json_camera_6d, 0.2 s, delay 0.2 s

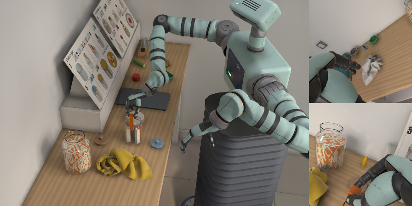R -102 51 1886, -13 98 13, -98 -15 13, 6, tips 13 26 105, 13 53 106, 6 36 61. L 142 143 1366, -2 79 61, 98 -10 16, 81, tips 13 10 103, 18 -89 104, 3 -90 105. Base. Camera 1383, 2 -79 -61
{"right": {"position": [-0.102, 0.051, 1.886], "rotation": [-0.151, 0.114, -0.982, -0.980, -0.151, 0.133], "gripper": 0.006, "thumb": [0.013, 0.026, 0.105], "index": [0.013, 0.053, 0.106], "middle": [0.006, 0.036, 0.061]}, "left": {"position": [0.142, 0.143, 1.366], "rotation": [-0.185, -0.606, 0.774, 0.982, -0.100, 0.158], "gripper": 0.081, "thumb": [0.013, 0.010, 0.103], "index": [0.018, -0.089, 0.104], "middle": [0.003, -0.090, 0.105]}, "base": [0.000, 0.000, 0.000]}

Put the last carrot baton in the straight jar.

{"right": {"position": [-0.103, 0.081, 1.910], "rotation": [-0.147, 0.111, -0.983, -0.980, -0.147, 0.130], "gripper": 0.000, "thumb": [0.013, 0.029, 0.104], "index": [0.013, 0.050, 0.105], "middle": [0.005, 0.036, 0.061]}, "left": {"position": [0.142, 0.144, 1.366], "rotation": [-0.186, -0.606, 0.774, 0.982, -0.100, 0.158], "gripper": 0.081, "thumb": [0.013, 0.010, 0.103], "index": [0.018, -0.089, 0.104], "middle": [0.003, -0.090, 0.105]}, "base": [0.000, 0.000, 0.000]}
